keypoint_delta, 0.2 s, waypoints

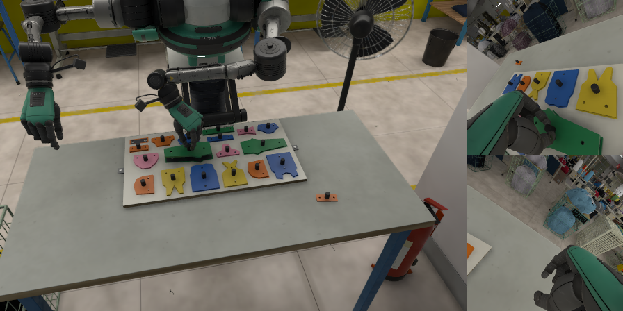R -458 609 723, 0 100 0, 11 0 -99, 12, tips 15 27 124, 15 66 126, 6 43 74, -10 40 66, -21 39 59. L -138 740 855, 0 100 1, -85 0 53, 2, tips 16 -34 124, 17 -58 126, 7 -45 63, -10 -43 56, -22 -42 51. Base. Camera 783, 0 68 74, 100 0 0

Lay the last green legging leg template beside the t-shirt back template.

R500500500t500501500i500500500m500500500l500500500 L501506500502500498494500502t501489497i501510497m500501500r500501500l501501500 B500500500
